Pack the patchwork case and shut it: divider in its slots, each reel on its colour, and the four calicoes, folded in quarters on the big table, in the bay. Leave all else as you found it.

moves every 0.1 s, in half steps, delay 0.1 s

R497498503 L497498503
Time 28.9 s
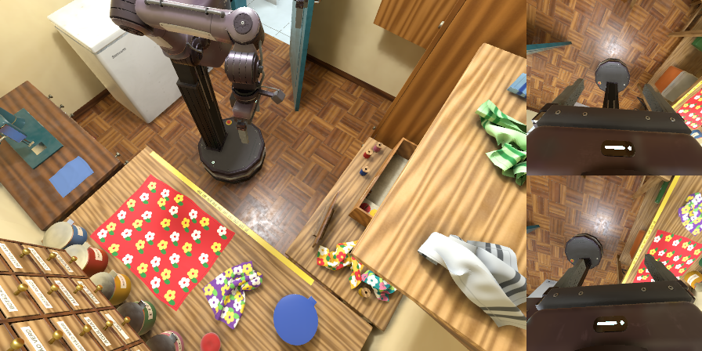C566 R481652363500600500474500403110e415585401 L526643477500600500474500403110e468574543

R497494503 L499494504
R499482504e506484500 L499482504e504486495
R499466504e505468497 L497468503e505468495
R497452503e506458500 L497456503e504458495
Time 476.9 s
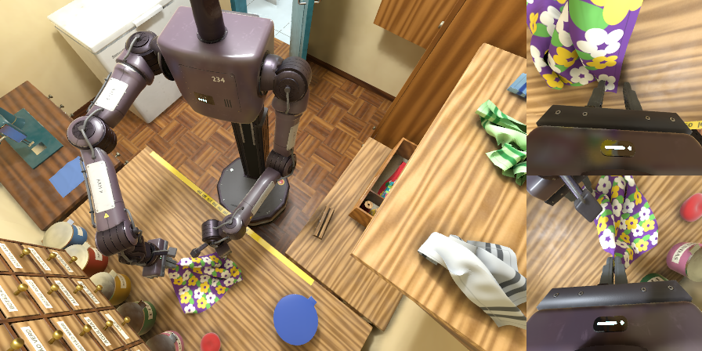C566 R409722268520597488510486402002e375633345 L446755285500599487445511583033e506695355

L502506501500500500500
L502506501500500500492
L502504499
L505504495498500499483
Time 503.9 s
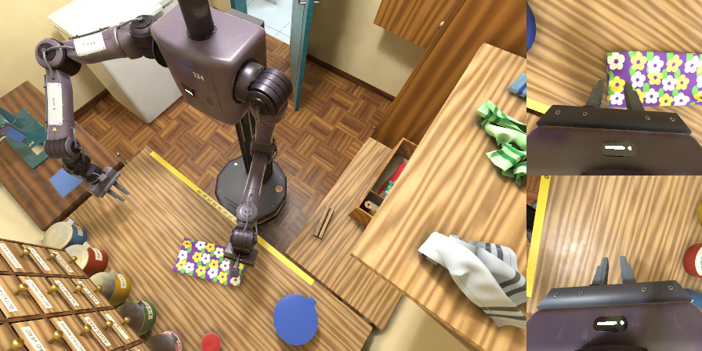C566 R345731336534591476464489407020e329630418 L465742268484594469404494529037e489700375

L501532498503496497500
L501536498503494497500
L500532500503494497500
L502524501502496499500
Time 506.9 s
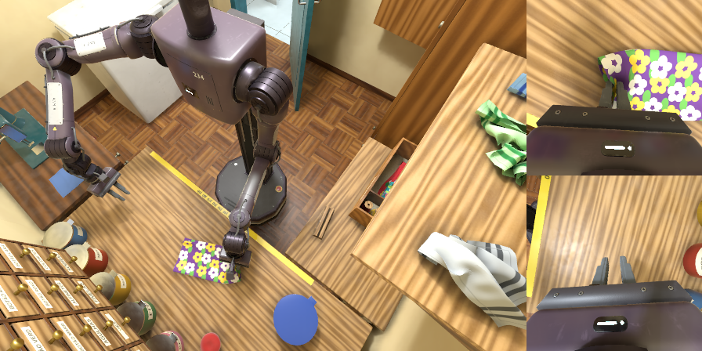C566 R346731336534591476464489407020e329630418 L460755269490595471403496522008e493700371

hold
L501506502
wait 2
L499494502500500500500
L499488504
L497476503498500499500
L495464505497500497500
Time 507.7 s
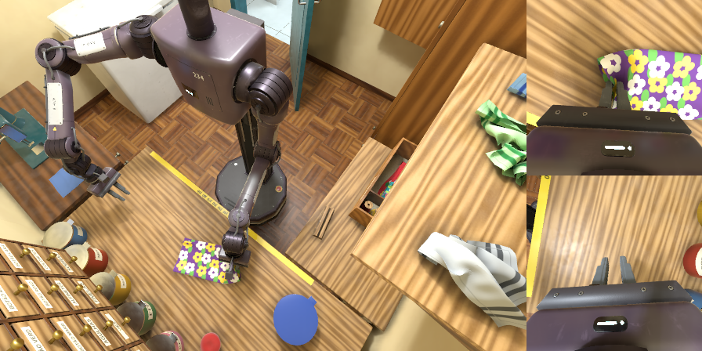C566 R346731336534591476464489407020e329630418 L459754269490595471403496522008e493701371

L488456505495498496500
L482456505495498495500
L476454506494498492500
L469454506493496490500
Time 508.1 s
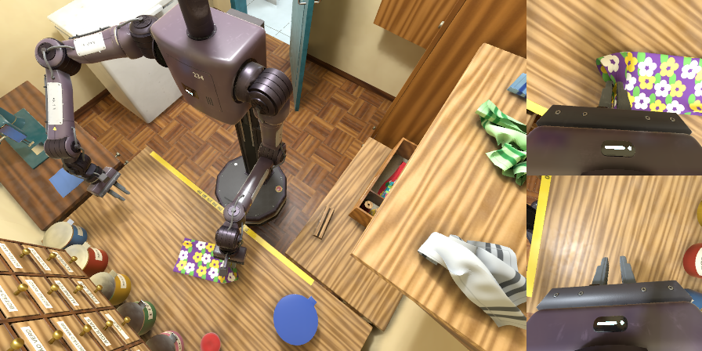C566 R346731336534591476464489407020e329630418 L456745270493595468402500521008e499701369

L467458507493496490500
L466466509494496490500
L464470511494496492500
L461476512493494490500
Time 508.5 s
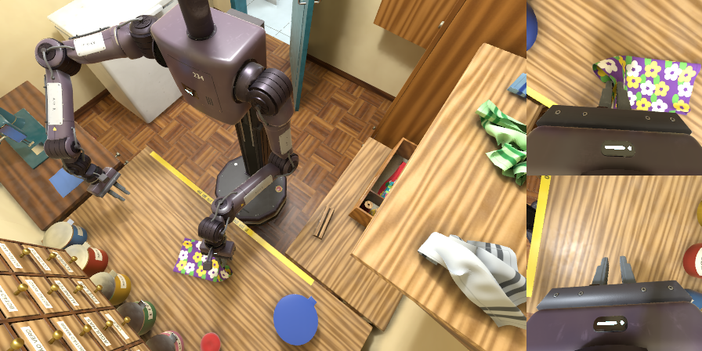C566 R346731336534591476464489407020e329630418 L449736271502593463402510518008e509698356

L457482511493494490500
L457488511493496490500
L459490511494496492500
L466492509496496493500
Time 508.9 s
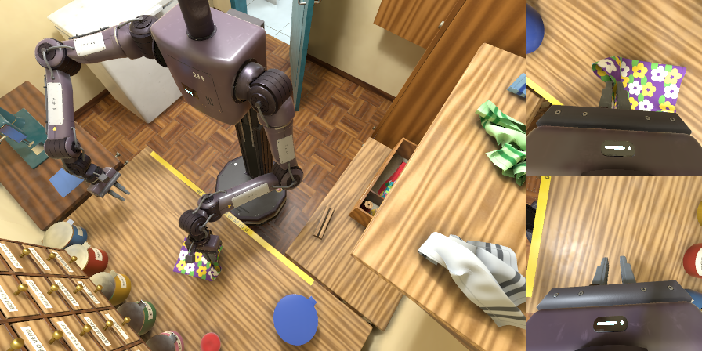C566 R346731336534591476464489407020e329630418 L439732273512590458403519513007e510692340

L477494508497498495500
L486496506497500497500
L493498504
L499498502
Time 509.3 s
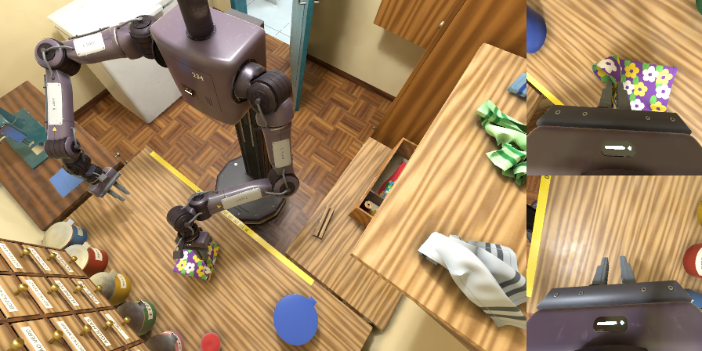C566 R346731336534591476464489407020e329630418 L433731275517588455403524510007e507689333

hold
hold
hold
hold
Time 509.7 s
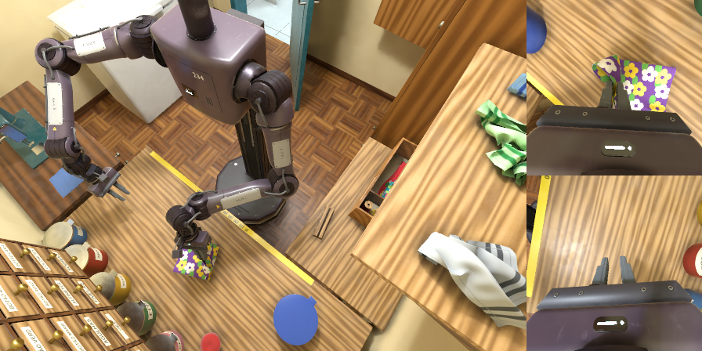C566 R346731336534591476464489407020e329630418 L433731275517588455403524510007e506689333

hold
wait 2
L495500503
L484500504499498498500
L474502505498496493500
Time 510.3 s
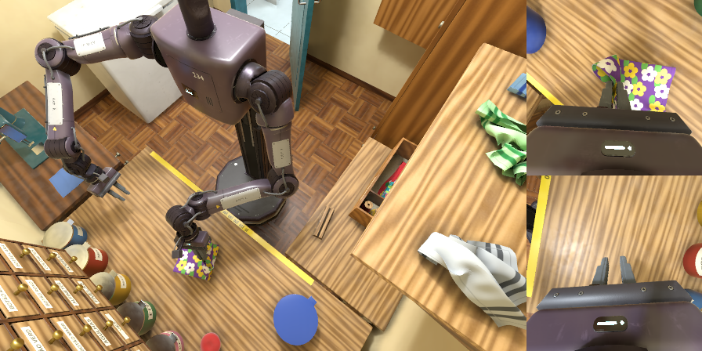C566 R346731336534591476464489407020e329630418 L433731275517588455403524511007e506689333

L467504507498496493500
L459508511498496493500
L455510512498496493500
L457514511498496491500
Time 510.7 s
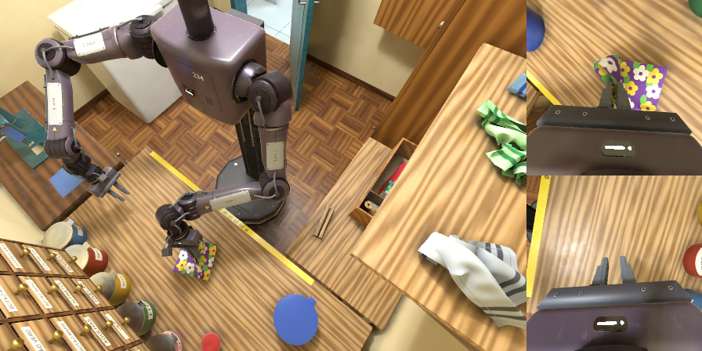C566 R346731336534591476464489407020e329630418 L425732276523586454405529507007e497687329

L462520510498496491500
L466526509500496492500
L469534508501496490500
L473538507501496488500
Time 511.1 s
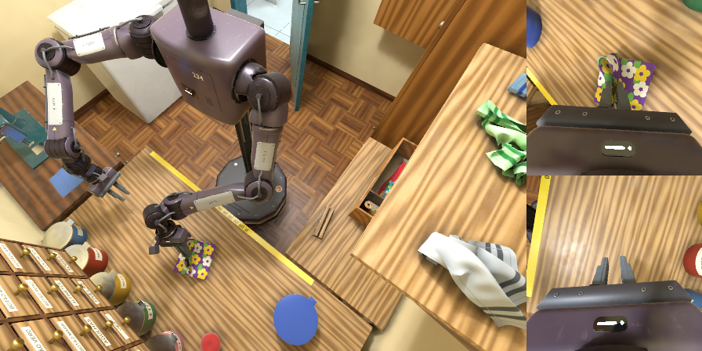C566 R345731336534591476464489407020e329630418 L416737278531584455407536503007e485685328

L477536508501496488500
L481536507503496490500
L484536504503496490500
L491528504502498492500
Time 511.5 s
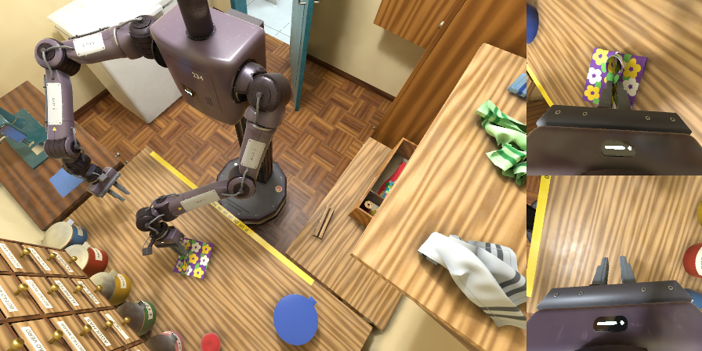C566 R345731336534591476464489407020e329630418 L410745280539581456410544501007e471683332

L495520505502498494500
L499514502
L502508501
L504502501502500501500
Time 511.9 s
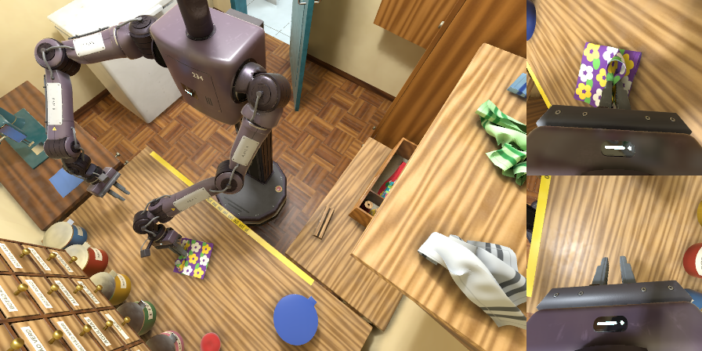C566 R345731336534591476464489407020e329630418 L407751280545579459413549499007e463681335

hold
hold
hold
hold
L504498501500500500505
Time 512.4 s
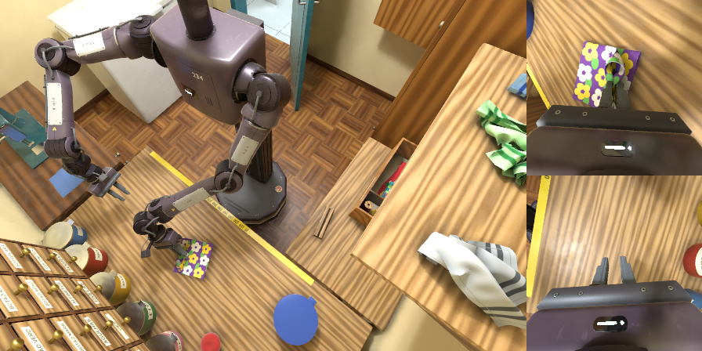C566 R345731336534591476464489407020e329630418 L407752280545579459413549500007e462681335

L501496502
L499494502499502502514
L498494501499502504500
L495494503501502504500
L486494506502504509500
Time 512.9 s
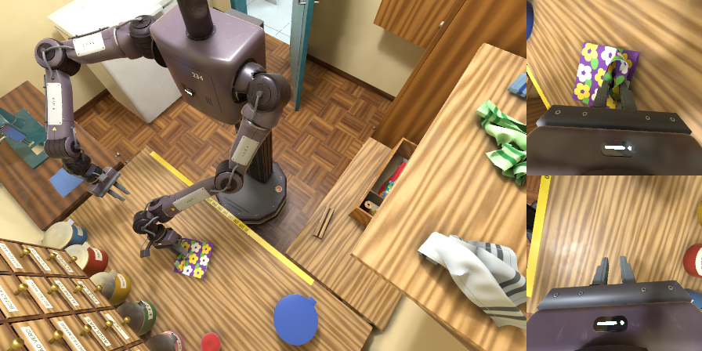C566 R345731336534591476464489407020e329630418 L407751280544580459412548500021e463681335

L479496507502506515500
L477496506503506518500
L475494507505506518500
L479488507505508520500
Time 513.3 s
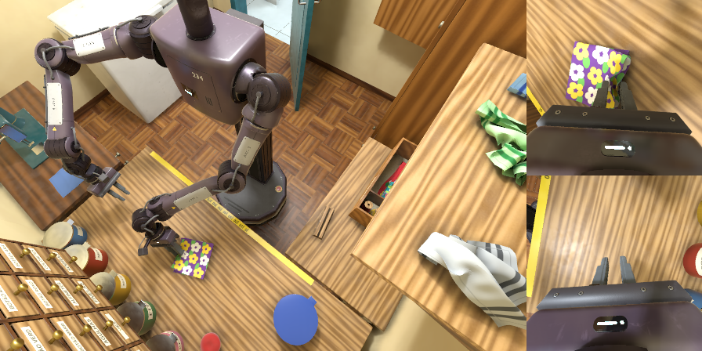C566 R345731336534591476464489407020e329630418 L402751281535584459408540504021e464683336

L488480505503508519500
L499470502504508522500
L511462499504508522500
L530466496503510518500
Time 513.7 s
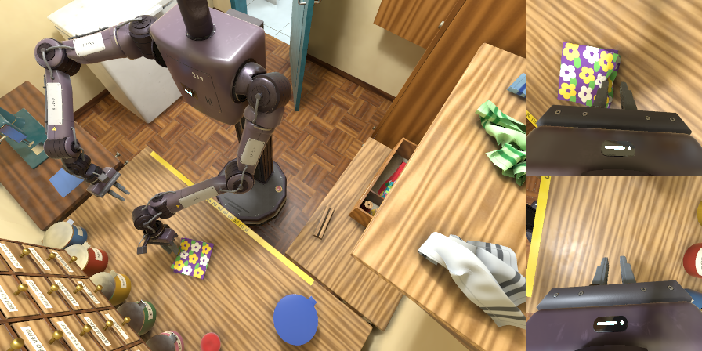C566 R345731336534591476464489407020e329630418 L398747282518590460404525511021e472687337

L545474494502510515500
L554478494500510515500
L554478492500510515500
L550480493501508513500
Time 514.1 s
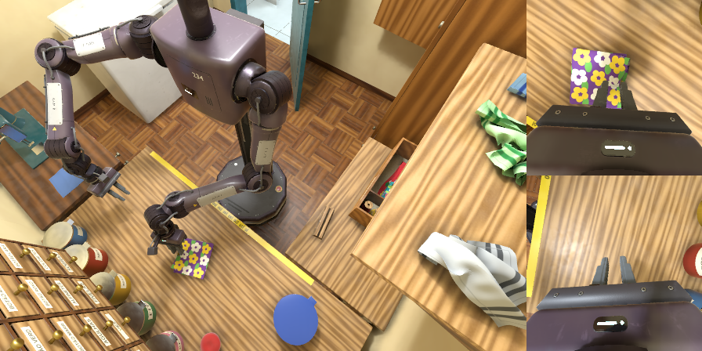C566 R346731336534591476464489407020e329630418 L406740281503592461403512519021e487693340

L541484495500506508500
L530488498498506506500
L521492498499504504500
hold
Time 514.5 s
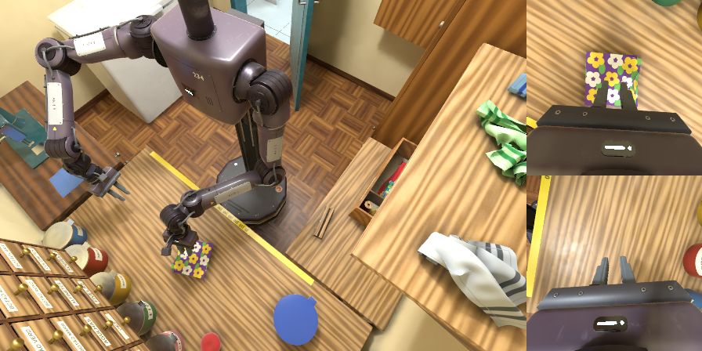C566 R346731336534591476464489407020e329630418 L415737280494592461403504525021e496696347

L504498499
hold
hold
L511504497501500502505
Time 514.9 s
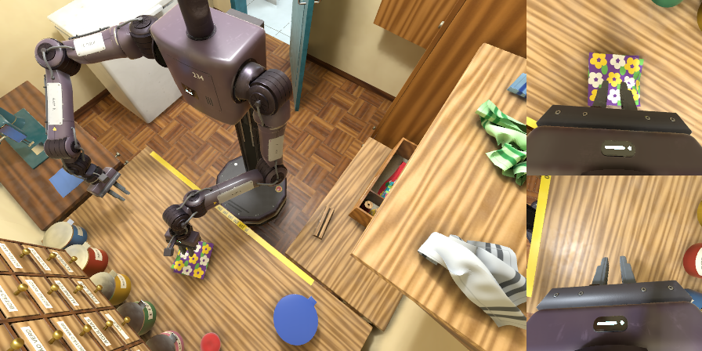C566 R345731336534591476464489407020e329630418 L416736279493592461403504525021e497696347

L521510491502500507514
L529518487504502509500
L536524483506504510521
L538530484506502510500
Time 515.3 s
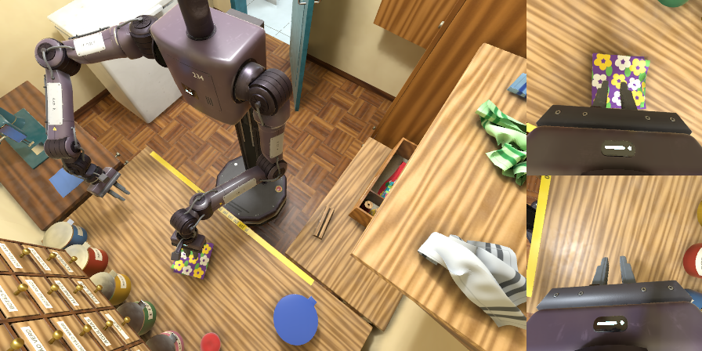C566 R346731336534591476464489407020e329630418 L421739277488592463404498527024e497698353

L533534486504502509500
L528536489
L523536494501500502500
L516532496
